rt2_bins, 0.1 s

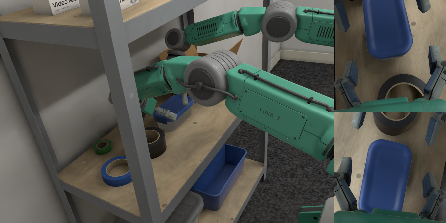R 695 -22 96, 0 50 -87, 100 0 0, 116. L 694 45 83, 1 -67 -74, -100 -1 0, 116. Base. Camera 88 771 643, 53 -68 -51, -83 -55 -13

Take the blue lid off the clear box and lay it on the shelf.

0 129 131 123 128 128 128 0 128 122 116 128 128 128 0 128 128 128
